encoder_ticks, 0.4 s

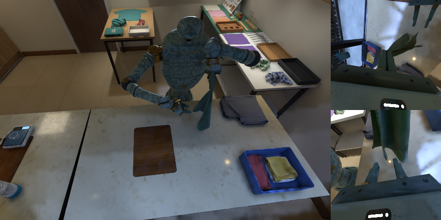R joints 86 44 -79 101 138 -63 -38, 499 -47 188, -10 81 -58, 99 12 0, 40. L joints 121 20 -72 103 129 -135 40, 520 56 403, 55 1 -83, -83 -1 -55, 2. Torso joints 240. Base. Camera 1100 -263 981, -61 6 -79, 11 99 -1
3030,2545,1148,3192,3616,1331,1614,40,3421,2277,1234,3225,3518,514,2505,2,240,0,0,2048

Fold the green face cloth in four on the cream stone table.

3007,2499,1133,3187,3556,1379,1626,40,3422,2277,1234,3226,3518,514,2507,0,240,0,0,2048
